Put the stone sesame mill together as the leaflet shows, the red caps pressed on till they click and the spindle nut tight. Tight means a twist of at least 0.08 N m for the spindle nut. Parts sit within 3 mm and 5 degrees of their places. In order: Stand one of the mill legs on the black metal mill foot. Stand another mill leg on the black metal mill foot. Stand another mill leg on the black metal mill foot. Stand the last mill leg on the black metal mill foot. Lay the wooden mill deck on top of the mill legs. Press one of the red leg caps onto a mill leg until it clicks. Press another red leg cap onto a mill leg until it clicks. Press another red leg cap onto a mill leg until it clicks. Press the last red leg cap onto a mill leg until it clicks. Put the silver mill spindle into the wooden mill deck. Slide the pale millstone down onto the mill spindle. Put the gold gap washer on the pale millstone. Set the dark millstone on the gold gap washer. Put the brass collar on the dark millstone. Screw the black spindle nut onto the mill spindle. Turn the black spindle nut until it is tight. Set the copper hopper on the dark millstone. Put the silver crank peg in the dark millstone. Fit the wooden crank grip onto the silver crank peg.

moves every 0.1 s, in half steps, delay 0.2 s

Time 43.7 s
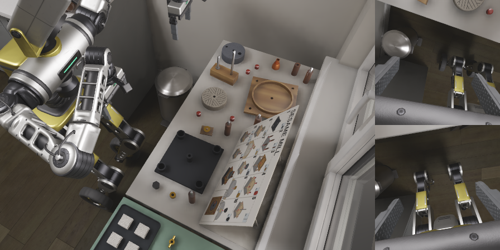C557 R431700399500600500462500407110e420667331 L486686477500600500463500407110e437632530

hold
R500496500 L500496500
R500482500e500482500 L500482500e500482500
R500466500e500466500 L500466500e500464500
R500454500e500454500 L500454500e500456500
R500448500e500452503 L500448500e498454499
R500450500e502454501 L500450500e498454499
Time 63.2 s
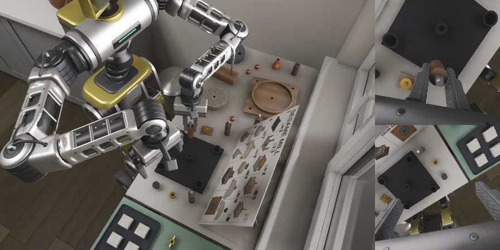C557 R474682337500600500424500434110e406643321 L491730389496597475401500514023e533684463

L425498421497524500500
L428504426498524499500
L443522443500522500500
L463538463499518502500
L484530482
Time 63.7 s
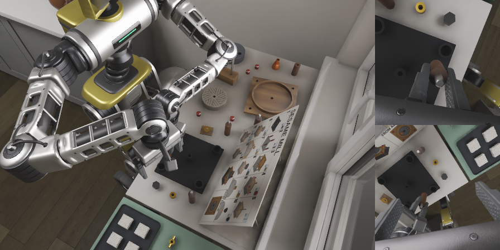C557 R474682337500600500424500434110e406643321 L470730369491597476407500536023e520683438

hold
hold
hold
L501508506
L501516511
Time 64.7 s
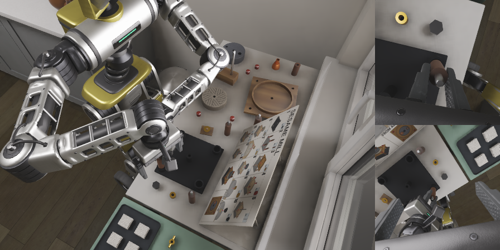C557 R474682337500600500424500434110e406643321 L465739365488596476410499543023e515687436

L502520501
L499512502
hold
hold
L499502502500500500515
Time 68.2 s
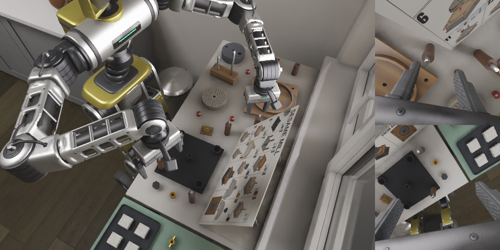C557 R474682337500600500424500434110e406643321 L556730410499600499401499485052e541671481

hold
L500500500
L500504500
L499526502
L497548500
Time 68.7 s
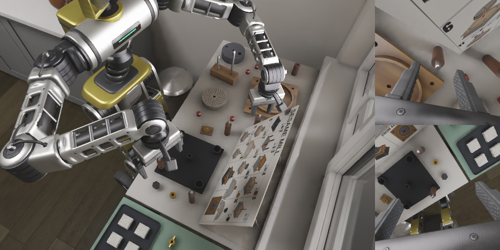C557 R474682337500600500424500434110e406643321 L559732410500600500402500482052e540672480

L497556500
L500552500
L500542500
L500530500
L500514500
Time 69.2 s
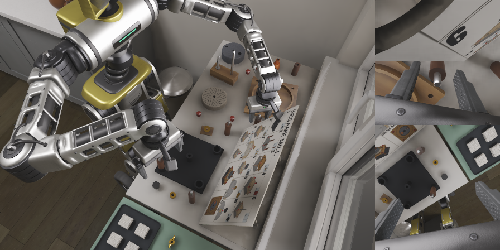C557 R474682337500600500424500434110e406643321 L559745411500600500402500482052e539677479

L500504500
hold
L500500500500500500460
L500500500500500500460
L500500500500500500460
L500500500500500500477
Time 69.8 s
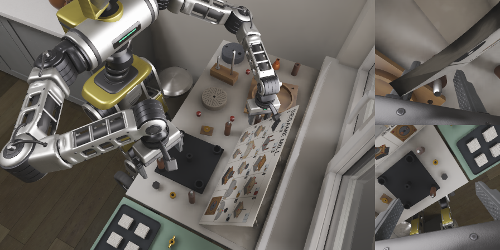C557 R474682337500600500424500434110e406643321 L559747411500600500402500482050e538679478

hold
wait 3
L500466500
L495434503
L469428514
L438444527e507476546
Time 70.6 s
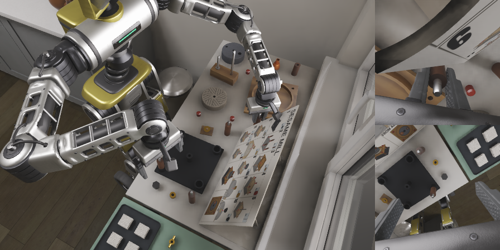C557 R474682337500600500424500434110e406643321 L559745411500600500402500482023e538678478

L416466536e503484551
L405488540
L400500543
L399500538
L398500517
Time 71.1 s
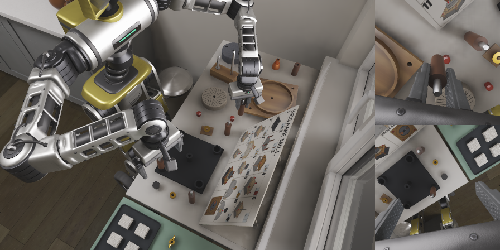C557 R474682337500600500424500434110e406643321 L540732419501600500402501482023e540673490

L405498489
L434496448
L467496413
L490494396499500502500
L501494392e491496399
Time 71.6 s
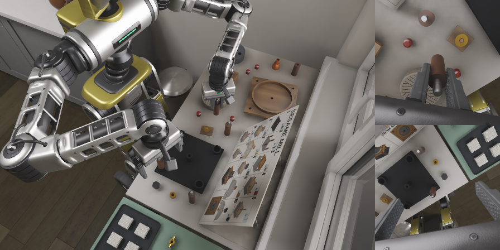C557 R474682337500600500424500434110e406643321 L517732416500600500402500482023e539677487

L507496391
L506502395
L503520418
L504536447
L504530475
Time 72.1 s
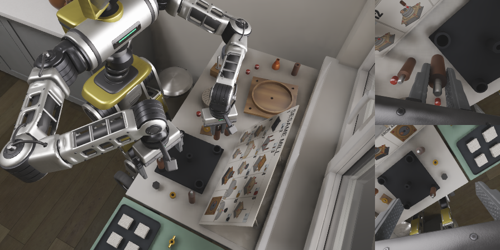C557 R474682337500600500424500434110e406643321 L517731390499600501402499482023e535677459

L503512492
hold
hold
L500508500
L498516499
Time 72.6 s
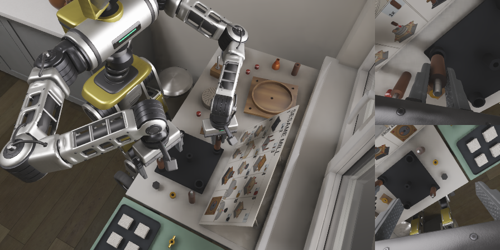C557 R474682337500600500424500434110e406643321 L518736382500600500402500482023e531679453

L498518499
L500516500
L500518500
L500520500
L500520500
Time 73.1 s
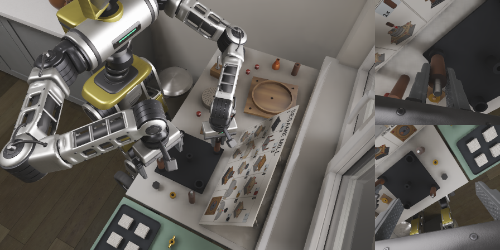C557 R474682337500600500424500434110e406643321 L518740382500600500402500482023e531681453

L500520500
L500512500
L500504500
hold
hold
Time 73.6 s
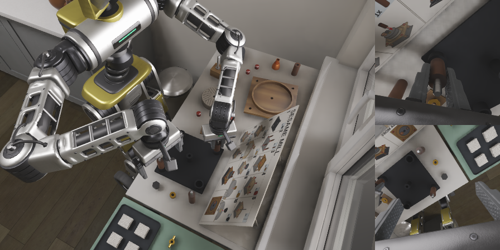C557 R474682337500600500424500434110e406643321 L517745382500600500402500482023e530683453

L500502500500500500515
hold
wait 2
L500486500
L500464500
L500444500
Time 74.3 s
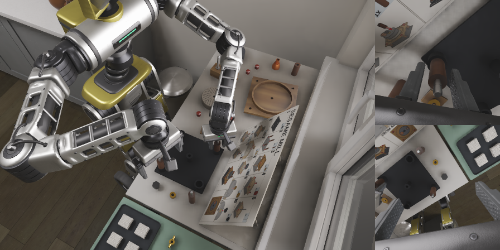C557 R474682337500600500424500434110e406643321 L517745382500600500402500483038e530683453

L502438501
L509446515
L520458539e524476537
L532474563500500500514
L542492579
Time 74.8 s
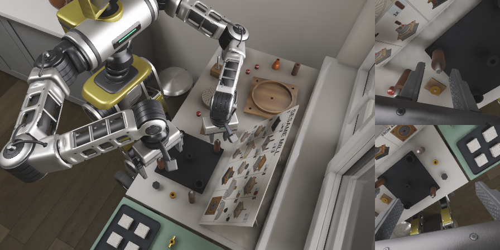C557 R474682337500600500424500434110e406643321 L518732383500600500402500483038e532678454

L542510576
L533524562
L520524539
L509514517
hold
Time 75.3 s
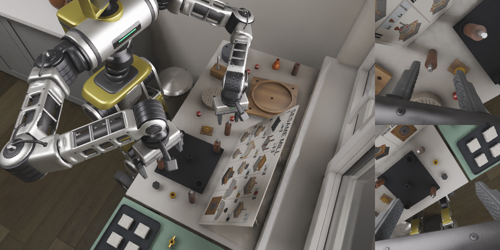C557 R474682337500600500424500434110e406643321 L528731401500600499402500482052e538676473

L500500500
hold
L500512500
L500536500
L500554500
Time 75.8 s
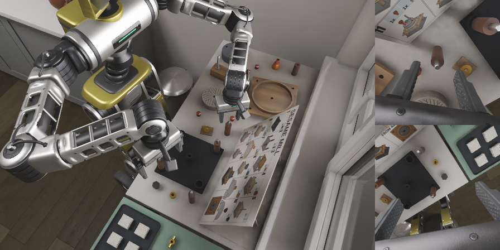C557 R474682337500600500424500434110e406643321 L529733404500600499402500483052e538677475

L500556500
L500548500
L500536500
L500522500
hold
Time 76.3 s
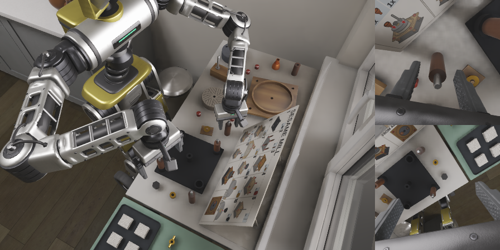C557 R474682337500600500424500434110e406643321 L529746404500600500402500483052e536682475

hold
L500500500500500500460
L500500500500500500460
L500500500500500500460
hold
